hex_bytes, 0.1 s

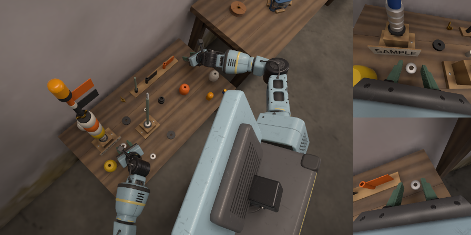R 204 1040 725, -43 72 55, 79 0 61, 45. L -126 1064 190, -43 71 56, 80 1 60, 47. Base. Camera 1698, 12 94 31, 99 -13 0

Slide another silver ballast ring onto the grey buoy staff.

8008008008008008009677E7802832800800800924800800800
